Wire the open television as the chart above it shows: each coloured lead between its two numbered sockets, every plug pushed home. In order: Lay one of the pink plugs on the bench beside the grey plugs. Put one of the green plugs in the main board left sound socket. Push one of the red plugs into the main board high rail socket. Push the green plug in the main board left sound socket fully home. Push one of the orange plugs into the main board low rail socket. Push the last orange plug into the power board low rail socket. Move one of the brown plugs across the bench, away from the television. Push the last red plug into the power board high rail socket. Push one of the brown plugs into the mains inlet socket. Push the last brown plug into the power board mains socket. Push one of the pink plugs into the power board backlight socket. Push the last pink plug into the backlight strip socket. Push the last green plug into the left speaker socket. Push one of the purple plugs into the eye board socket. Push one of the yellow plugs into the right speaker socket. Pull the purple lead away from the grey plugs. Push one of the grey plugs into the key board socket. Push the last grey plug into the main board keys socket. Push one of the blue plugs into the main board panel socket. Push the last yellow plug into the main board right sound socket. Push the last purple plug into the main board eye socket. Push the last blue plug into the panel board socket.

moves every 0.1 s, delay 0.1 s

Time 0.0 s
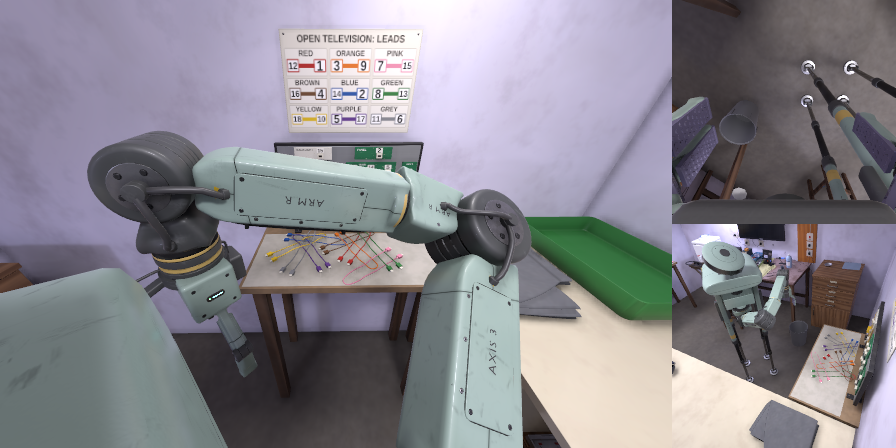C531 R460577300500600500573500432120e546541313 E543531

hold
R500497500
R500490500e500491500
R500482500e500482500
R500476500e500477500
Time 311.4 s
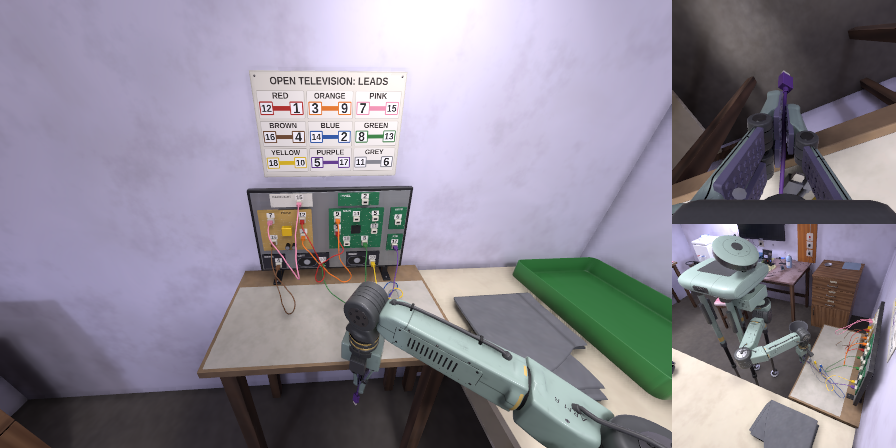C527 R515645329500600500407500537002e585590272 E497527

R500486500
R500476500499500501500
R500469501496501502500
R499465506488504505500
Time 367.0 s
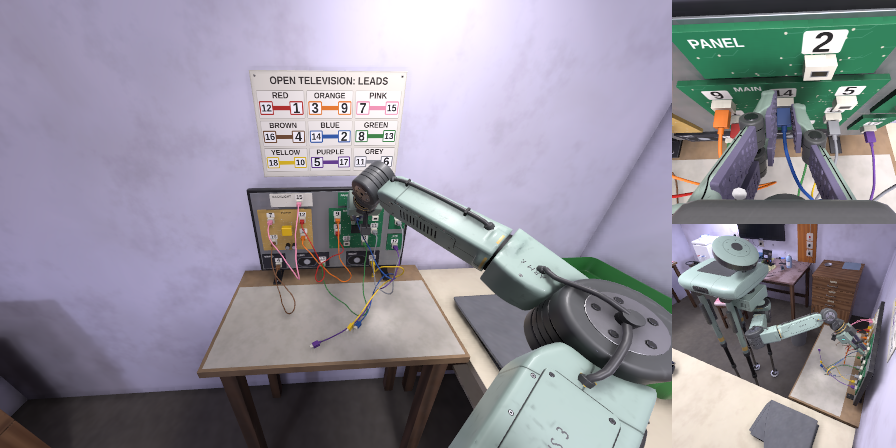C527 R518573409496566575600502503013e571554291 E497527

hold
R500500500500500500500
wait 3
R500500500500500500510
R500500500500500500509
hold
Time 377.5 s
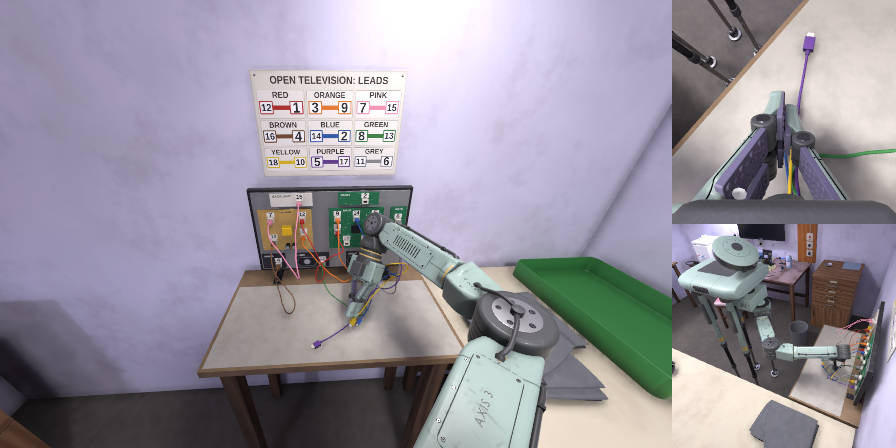C527 R511622361467581452430514571000e565574306 E497527

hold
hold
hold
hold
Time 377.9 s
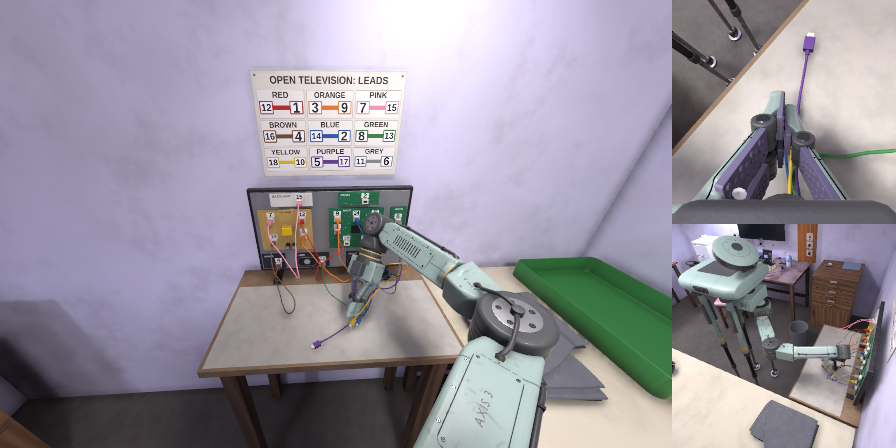C527 R511622361467581452430514571000e565574306 E497527

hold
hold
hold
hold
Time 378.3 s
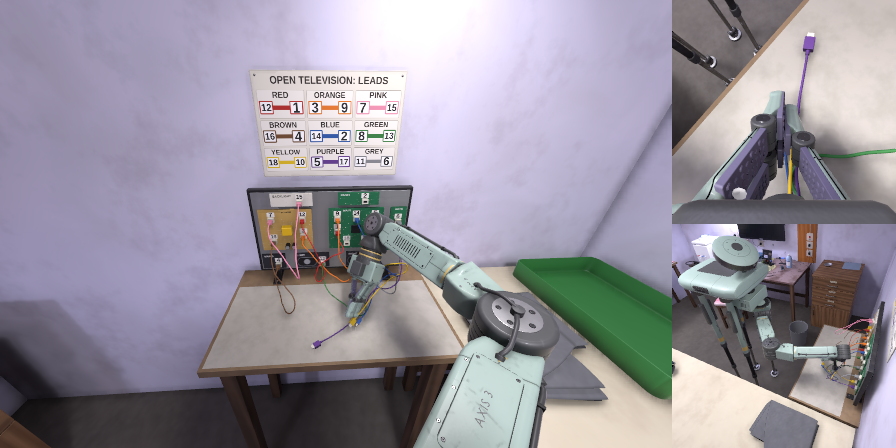C527 R511622361467581452430514571000e565574306 E497527

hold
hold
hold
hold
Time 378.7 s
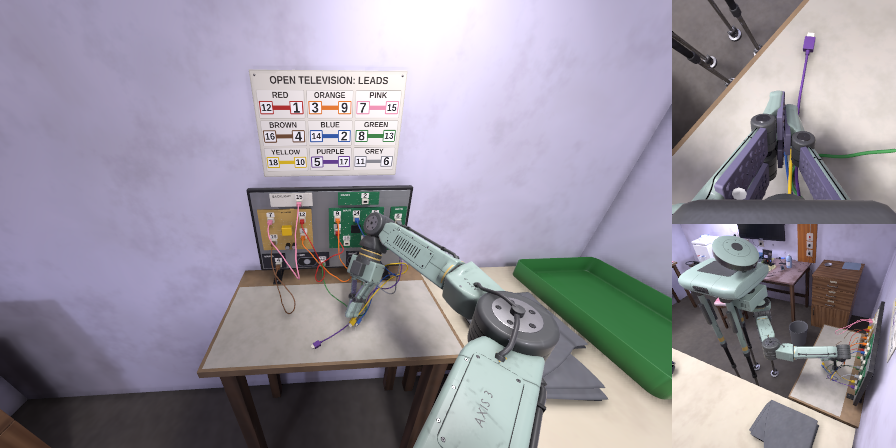C527 R511622361467581452430514571000e565574306 E497527

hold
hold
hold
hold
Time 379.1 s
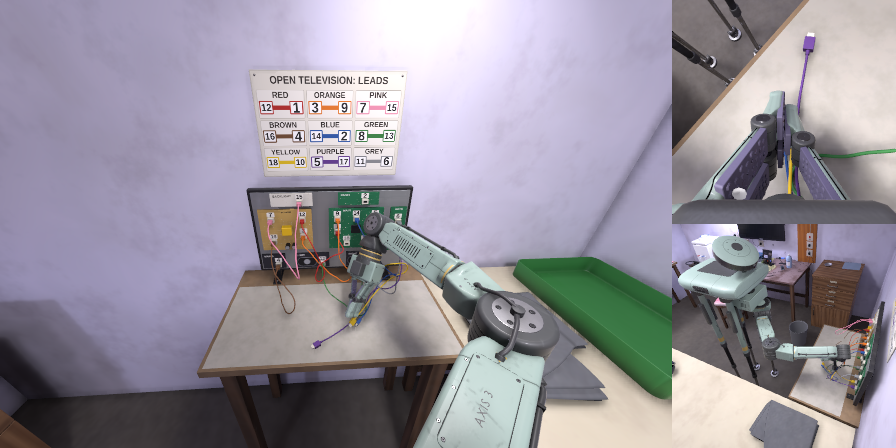C527 R511622361467581452430514571000e565574306 E497527

R500500500501500499524
R502499502504499497500
R505497505509498495500
R509495510516496490500
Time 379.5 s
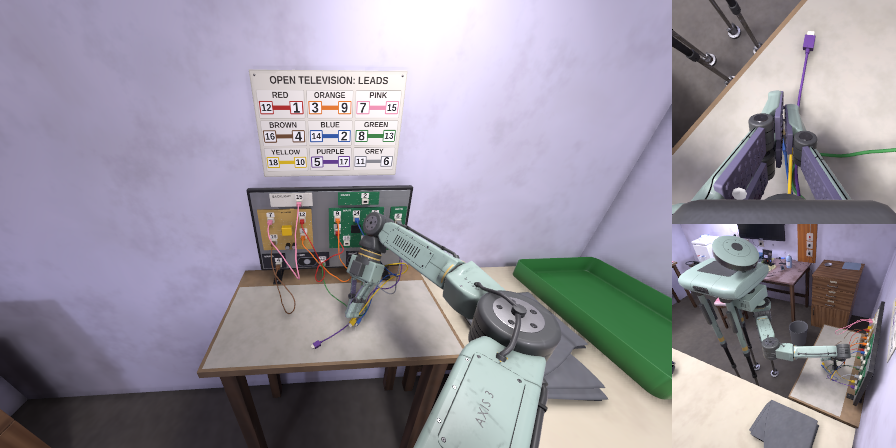C527 R511622361469583454430513570004e565573306 E497527

R511494514522495486500e506474486
R513494515526495484500e509471480
R513494514526496485500e510474478
R510496512520497489500e508482482
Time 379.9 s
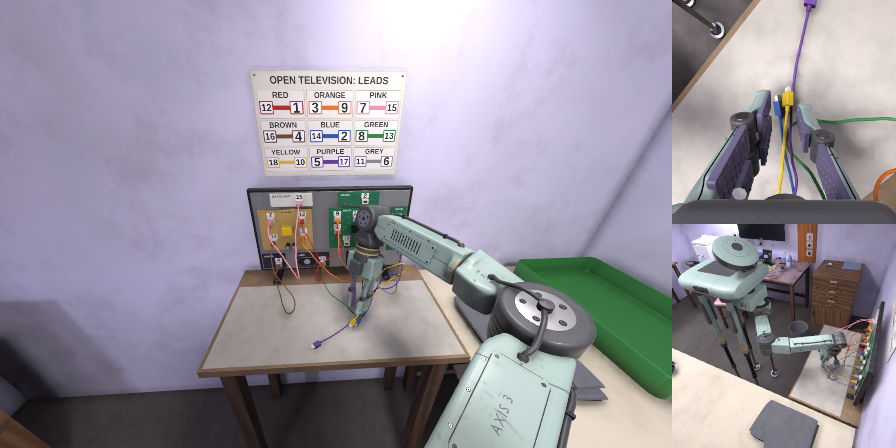C527 R516620366488597478428506569024e567564300 E497527

R506497508513499493500
R503499504507500496500
hold
hold
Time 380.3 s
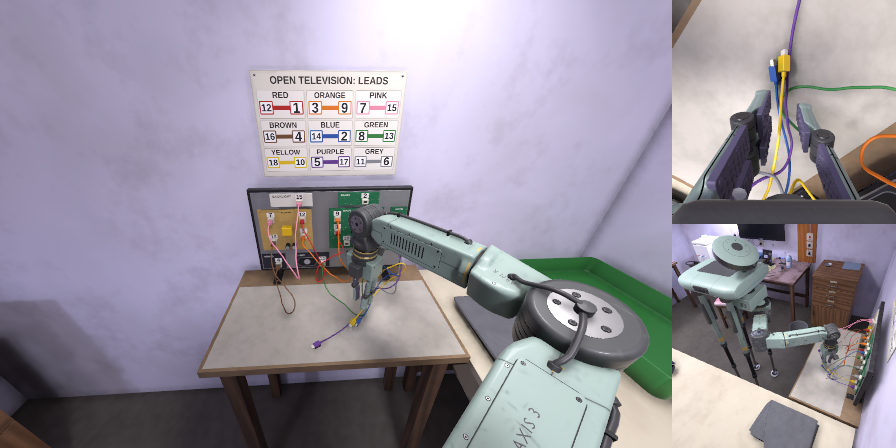C527 R519619370500600500426500567024e570558295 E497527

hold
R502508500500502500490
R503515500499505500500
R504521501499506501500
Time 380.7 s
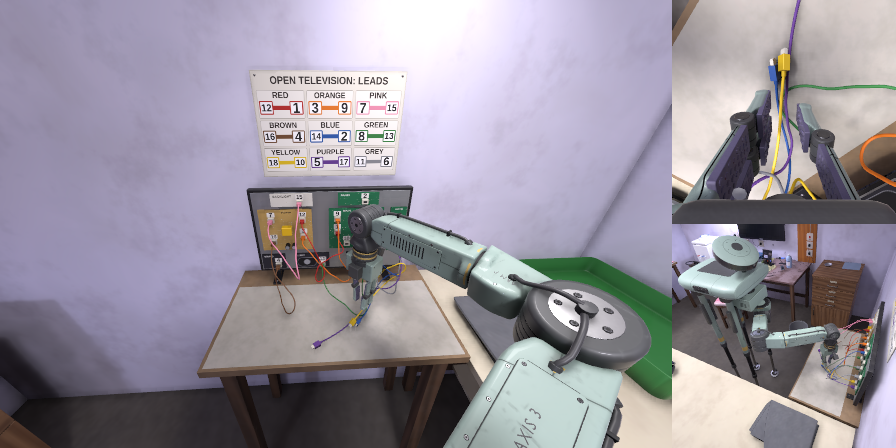C527 R519620370500600500427500568023e570559295 E497527

R503523501500505501500e502509501
R502519500500503500500
R500513500
R500506500
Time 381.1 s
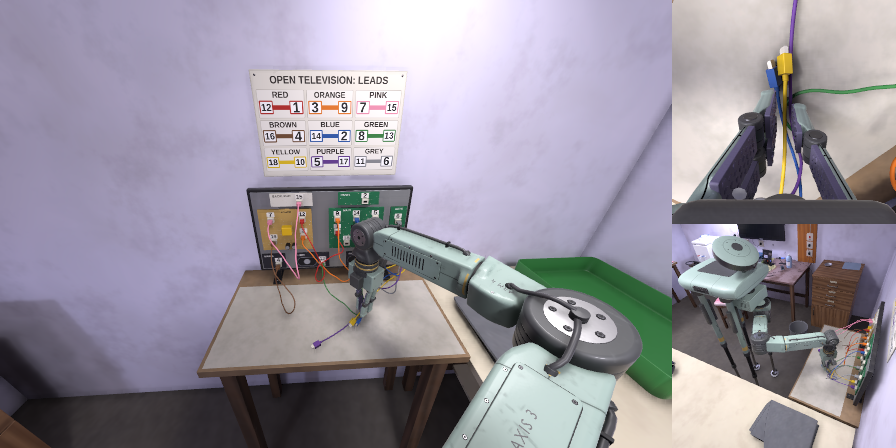C527 R520629370500600499432500573014e571562295 E497527

hold
R500500500
R500500500500500500486
hold
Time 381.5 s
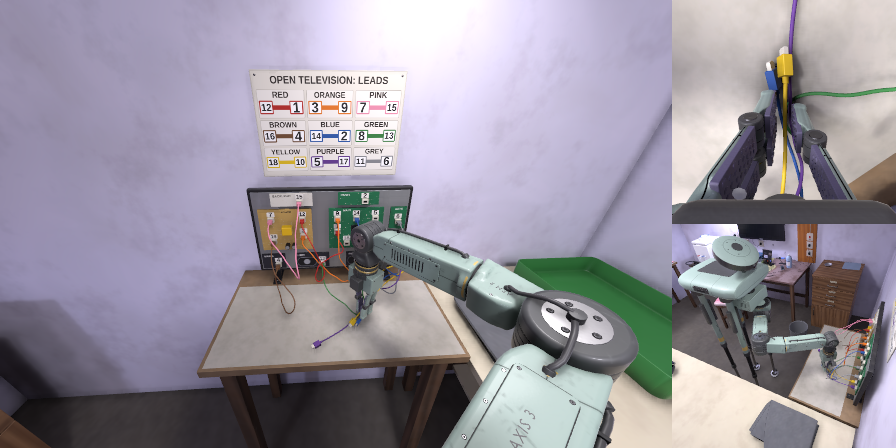C527 R521630370500600499432500573014e571563295 E497527

hold
hold
hold
hold
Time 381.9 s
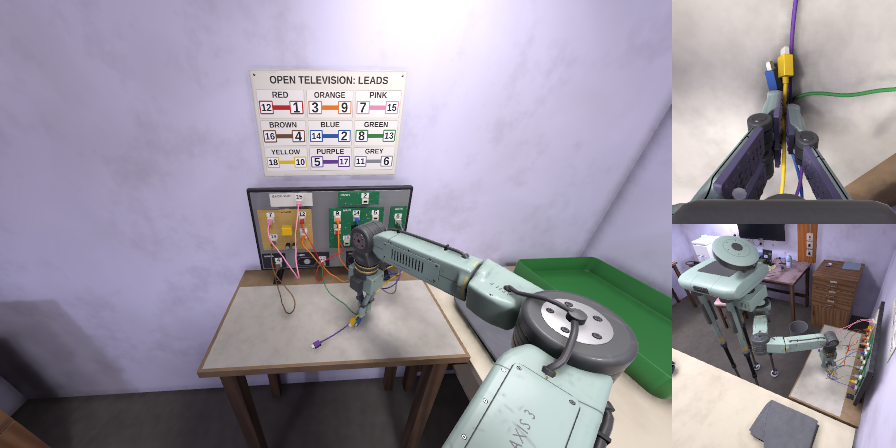C527 R521630370500600499432500573002e571563295 E497527

hold
hold
hold
R501495498500498500500
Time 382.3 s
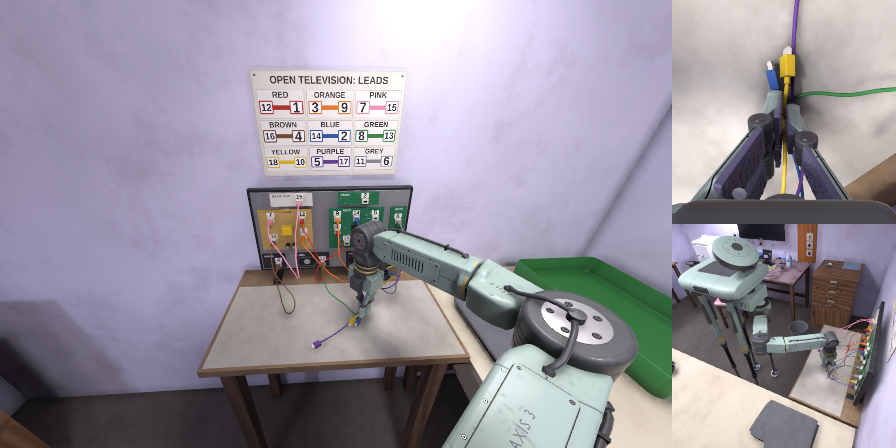C527 R521630370500600499432500573002e571563295 E497527

R504491495498493499500
R511489488495482498500
R519491482491472496500e502494495
R528495482489464494500e501494496
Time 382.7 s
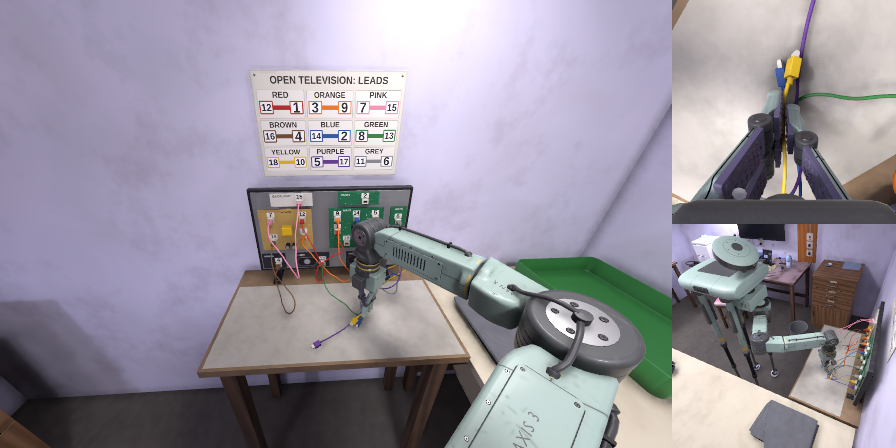C527 R523627367502600496423504564002e572563294 E497527

R534500485489460491500e499495499
R537505489489461489500e499495499
R536507492491464487500e498493499
R532510496493469485500e498494500
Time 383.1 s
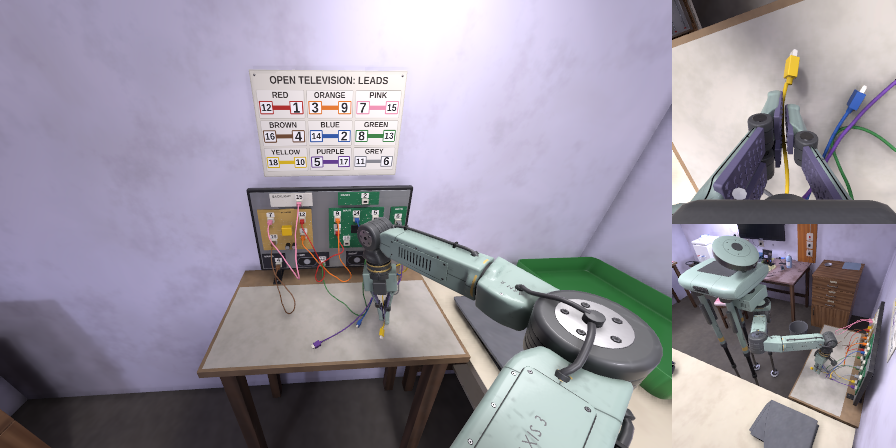C527 R536627361518597486403520513002e572560293 E497527

R527512499496474485500e499495499
R519512500498482489500e499495499
R510509500500490494514e500499499
R504505500501496497500
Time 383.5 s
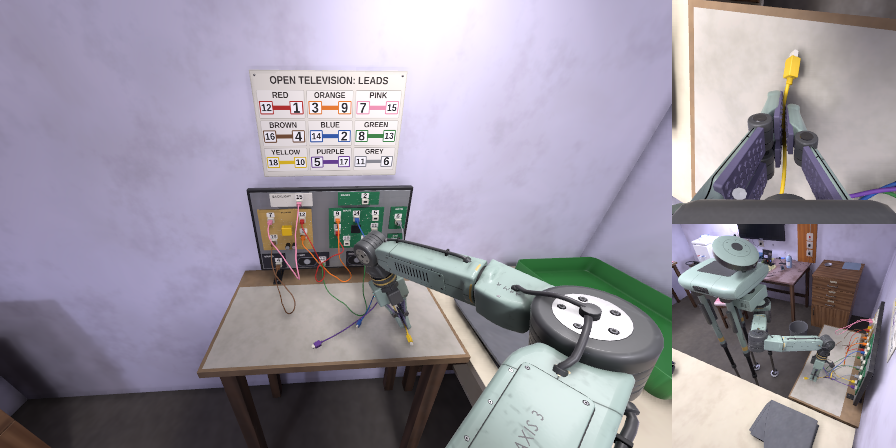C527 R548632360541591490411538475002e571558292 E497527

hold
hold
hold
hold
